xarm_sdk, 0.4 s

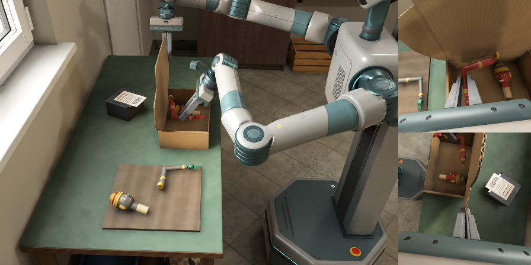R 770 -217 204, 0 21 -98, 100 -2 0, 2. L 691 66 117, 56 -1 -83, -2 -100 0, 14. Base. Camera 611 1220 967, 1 -78 -63, -100 -2 0
right.set_servo_cartesian([769.8, -216.9, 204.1, 180.0, -12.0, 88.9])
right.set_gripper_position(15)
left.set_servo_cartesian([690.9, 65.9, 116.7, 179.7, -34.1, -0.7])
left.set_gripper_position(96)
base.move(0.0, 0.0, 0.0)

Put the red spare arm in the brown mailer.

right.set_servo_cartesian([769.9, -216.9, 203.9, 180.0, -11.8, 88.9])
right.set_gripper_position(1)
left.set_servo_cartesian([695.8, 65.8, 86.7, 179.7, -34.1, -0.7])
left.set_gripper_position(55)
base.move(0.0, 0.1, 0.0)
